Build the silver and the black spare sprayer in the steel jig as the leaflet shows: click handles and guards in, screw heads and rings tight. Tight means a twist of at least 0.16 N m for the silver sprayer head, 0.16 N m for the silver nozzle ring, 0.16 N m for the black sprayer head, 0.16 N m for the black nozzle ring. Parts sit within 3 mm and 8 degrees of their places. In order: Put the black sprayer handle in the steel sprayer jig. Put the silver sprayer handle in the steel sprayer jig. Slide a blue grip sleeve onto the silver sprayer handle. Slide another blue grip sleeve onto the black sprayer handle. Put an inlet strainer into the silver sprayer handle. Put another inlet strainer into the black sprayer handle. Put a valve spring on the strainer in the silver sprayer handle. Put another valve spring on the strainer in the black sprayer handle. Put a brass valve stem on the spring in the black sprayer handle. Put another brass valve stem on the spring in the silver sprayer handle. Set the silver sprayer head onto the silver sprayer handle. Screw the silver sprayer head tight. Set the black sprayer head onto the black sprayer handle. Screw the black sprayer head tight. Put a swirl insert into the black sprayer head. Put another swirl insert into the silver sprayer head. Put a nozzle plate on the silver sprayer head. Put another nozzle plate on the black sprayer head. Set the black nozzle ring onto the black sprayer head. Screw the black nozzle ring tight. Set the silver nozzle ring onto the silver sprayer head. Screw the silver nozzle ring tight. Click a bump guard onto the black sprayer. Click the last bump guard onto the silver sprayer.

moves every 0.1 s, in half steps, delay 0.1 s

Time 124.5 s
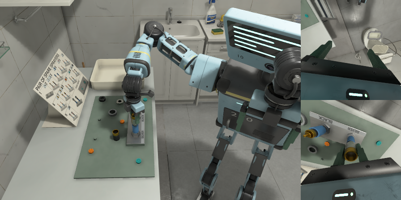C540 R480694443500600499557499418034e500614513 L572616351499600500585501448110e639598337

R496504498500612503500
R494504500500606503500
R496504501500568503500
hold
hold
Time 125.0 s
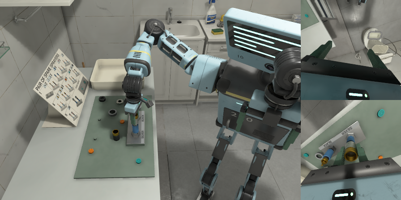C540 R480694443500600499469499405034e501611512 L572616351499600500585501448110e639598337

R496504501500502500500
hold
hold
R496506501500454500510
R497506500500408500507
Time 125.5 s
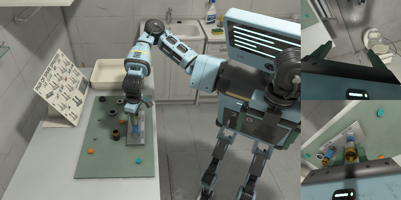C540 R480694443500600499472499404034e501611512 L572616351499600500585501448110e639598337

R497506500500388500500
R497502500501388501500e497520508
R500498500501388501500
R503500500501388499500
R500500500501388499500
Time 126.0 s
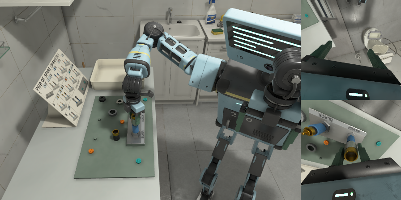C540 R479695443499600498568499426041e500615514 L572616351499600500585501448110e639598337

R499500499500388500500
R500500500500390500500
R501500501503390500500
R500500500501388501500
R500500500500388500500
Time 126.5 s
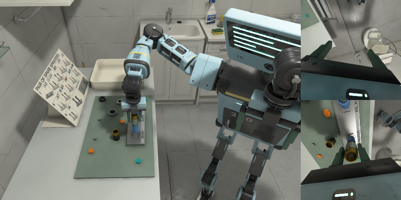C540 R479695443499600499598501521041e500618515 L572616351499600500585501448110e639598337

R500500500501388499500
R500500500501388499500e496516504
R500500500500388500500
R500502500500388500500
R500502500500388500500
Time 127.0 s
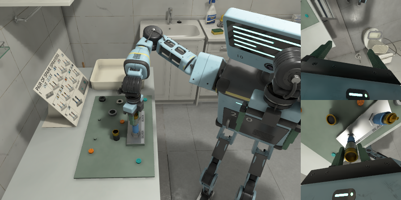C540 R479695443500600498541502591041e499620516 L572616351499600500585501448110e639597337

R500500500500388500500
R500500500501388501500
R500500500501388501500
R500500500501388499500e498512504
R500500500501404499489
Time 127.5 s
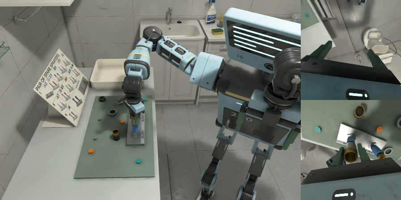C540 R479695443499600499434500575041e499621516 L572617351499600500585501448110e639598337

R500500500500480500500
R500500500500564500500
R499500501500604500500
R499500501499612501500
R499500501499612501495
